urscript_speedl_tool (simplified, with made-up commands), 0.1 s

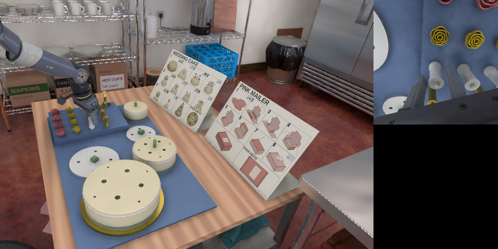R -352 647 1005, 11 98 14, -79 0 62, 36. Base. Camera 1502, 5 53 84, 100 -9 0

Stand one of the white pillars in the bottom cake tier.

speedl(in_tool([0.009, -0.004, 0.054, 0.00, 0.00, 0.00]), a=5)
rq_move(170)
set_base([0.000, 0.000, 0.00])
